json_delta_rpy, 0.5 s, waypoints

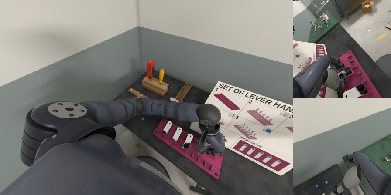R 617 -614 1127, 38 57 -73, 70 -69 -17, 96, tips 15 -12 123, 21 106 124, 4 106 125, -13 107 122, -28 104 102. L 340 -114 959, -1 13 -99, -2 99 13, 21, tips 15 -28 124, 24 -63 125, 6 -64 125, -10 -42 56, -22 -42 51. Base. Head 35 52. Camera 112 42 1458, 50 35 -79, 57 -82 0

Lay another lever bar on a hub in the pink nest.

{"right": {"position": {"x": 0.0, "y": 0.8, "z": 0.5}, "index": {"index_x": 0.0, "index_y": -0.1, "index_z": 0.0}, "ring": {"ring_x": 0.0, "ring_y": -0.1, "ring_z": 0.0}}, "left": {"position": {"x": -7.1, "y": -6.2, "z": -7.7}, "rotation": {"roll": -0.5, "pitch": -0.1, "yaw": -2.1}, "grip": 0.06, "thumb": {"thumb_x": 2.2, "thumb_y": -20.7, "thumb_z": -6.5}, "index": {"index_x": -1.5, "index_y": 10.6, "index_z": -3.5}, "middle": {"middle_x": -0.2, "middle_y": 9.6, "middle_z": -3.8}, "ring": {"ring_x": -0.1, "ring_y": 0.2, "ring_z": 0.2}, "little": {"little_x": 0.7, "little_y": 0.8, "little_z": 0.7}}}
